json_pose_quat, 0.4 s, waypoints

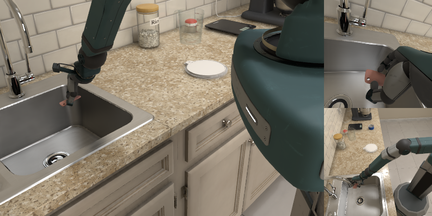R 570 -504 923, 37 12 -92, 25 -97 -3, 16, tips 17 25 107, 17 67 108, 6 45 62. Camera 257 437 1442, 1 -86 -51, -100 1 -3
{"arm": {"position": [0.570, -0.504, 0.923], "rotation": [0.039, -0.972, -0.122, -0.195], "gripper": 0.016, "thumb": [0.017, 0.025, 0.107], "index": [0.017, 0.067, 0.108], "middle": [0.006, 0.045, 0.062]}}

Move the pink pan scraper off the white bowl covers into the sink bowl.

{"arm": {"position": [0.581, -0.498, 0.797], "rotation": [0.037, -0.971, -0.130, -0.196], "gripper": 0.001, "thumb": [0.017, 0.029, 0.105], "index": [0.019, 0.060, 0.106]}}
